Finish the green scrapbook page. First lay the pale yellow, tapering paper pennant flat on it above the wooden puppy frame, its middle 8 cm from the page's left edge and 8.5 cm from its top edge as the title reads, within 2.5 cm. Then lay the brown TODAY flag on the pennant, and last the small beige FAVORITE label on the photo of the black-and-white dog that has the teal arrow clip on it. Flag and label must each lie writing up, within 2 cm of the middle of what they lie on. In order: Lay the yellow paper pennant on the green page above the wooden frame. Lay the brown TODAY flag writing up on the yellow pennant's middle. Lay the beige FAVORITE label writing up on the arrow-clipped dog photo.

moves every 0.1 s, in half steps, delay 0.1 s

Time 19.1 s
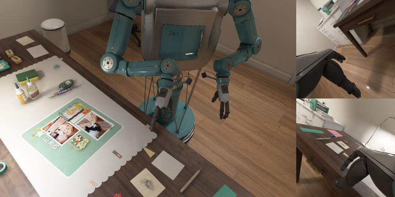C545 R526682402514596475452485414077t520505624i520546620m504647609e465656463 L599707444500600500481500598096t515512623i521394624m504394625e649657519

R473490484533488496500
R473492484535488495500e478474475
R476496485532488494500
R476498487531490495500
R480500489524492496500
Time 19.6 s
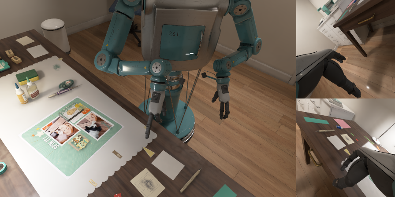C545 R519681399519598506461513409077t520505624i520546620m504647609e461650458 L599707444500600500481500598096t515512623i521394624m504394625e649657519

R485500491516494497500
R494502496508496499500
hold
hold
R506504489
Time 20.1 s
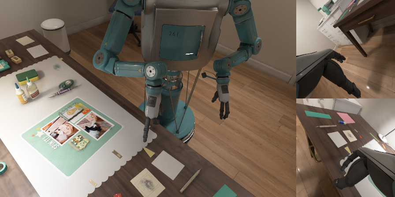C545 R517681398520597514464521409077t520505624i520546620m504647609e460649457 L599707444500600500481500598096t515512623i521394624m504394625e649657519

R513512476
R519518469
R518522468500500500500
R515524476
R509526485
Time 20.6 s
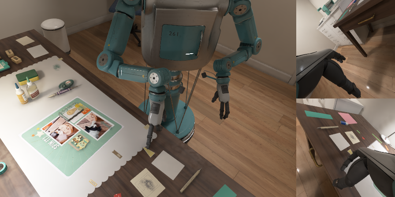C545 R521686391520597515464521409077t520505624i520546620m504647609e466649454 L599707444500600500481500598096t515512623i521394624m504394625e649657519

R504524494
R499520498
R500512500
Rm500501498
Rm499502497
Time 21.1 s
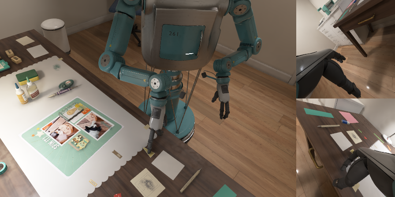C545 R522689390519597513464520409077t520505624i520546620m505649607e467650454 L599707444500600500481500598096t515512623i521394624m504394625e649657519

hold
Rm499498502
R501502502m499494505
R508502507m499493507
R516502517
R522504525m499495505
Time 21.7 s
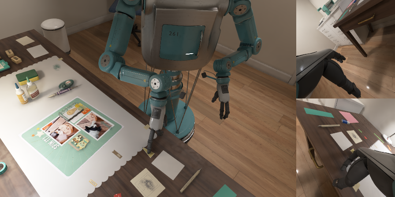C545 R523689391519597513464520409077t520505624i520546620m504648607e467650455 L599707444500600500481500598096t515512623i521394624m504394625e649657519

R526506528m499495505
R528504527m500494505
R528504529m501494506e512504501
R528504529m502493506
R528504529
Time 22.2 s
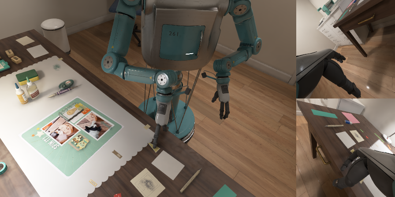C545 R529689398519597512464519409077t520505624i520546620m504648608e470652456 L599707444500600500481500598096t515512623i521394624m504394625e649657519

R528506529m502493506
R528506529
R527506530m500494505
R527504530m498494505
R528504529m496494505
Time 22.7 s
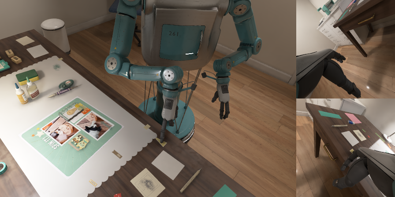C545 R536689404519597512464518409076t520505624i520546620m506647608e474654457 L599707444500600500481500598096t515512623i521394624m504394625e649657519

R528506529m496494504
R529506531m496495504
R527506530m498495504
R523504527m501495505
R518502520m504496504
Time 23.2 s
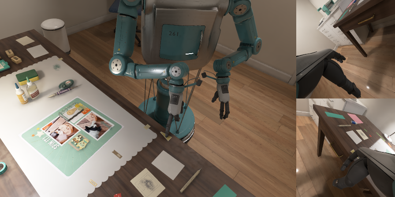C545 R543689411519597512464519409077t520505624i520546620m501647608e478656459 L599707444500600500481500598096t515512623i521394624m504394625e649657519

R512490512m507497504
R503476503504500498500m507497503
R493466494496504500500
R481466487486506502500m499501498e484490490
R471480480476508504500m496503497e474494496
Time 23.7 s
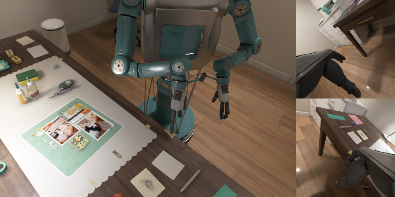C545 R543684412519598510462517409075t520505624i520546620m510644611e478655458 L599707444500600500481500598096t515512623i521394624m504394625e649657519

R467494475469510505500m495503497e469500505
R465502476467512504500e468504512
R463504477467512504500
R466504478469512505500
R470502478473510503500
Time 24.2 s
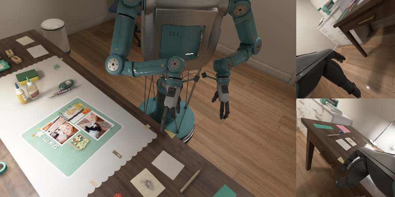C545 R535683406516597484455493411077t520505624i520546620m504647608e472656460 L599707444500600500481500598096t515512623i521394624m504394625e649657519

R477502482477508504500
R481502487482506504500
hold
hold
hold
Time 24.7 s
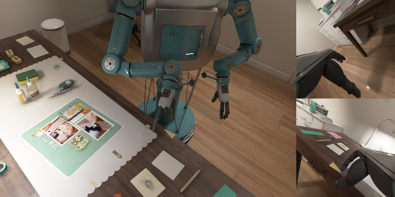C545 R529683401511593466449476417077t520505624i520546620m504647608e468656462 L599707444500600500481500598096t515512623i521394624m504394625e649657519

R501502497492498501500
R502506495482498504500
R503508492475496507500
R504508489470496507500e495500504
R504510489467494509500
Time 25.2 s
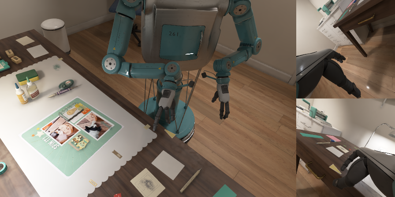C545 R530684399509588454452463420077t520505624i520546620m504647608e467657463 L599707444500600500481500598096t515512623i521394624m504394625e649657519

R504510489467494509500
R502510490467494509500
R503510488464494508500
R503512488464494508500
R504512489467492509500
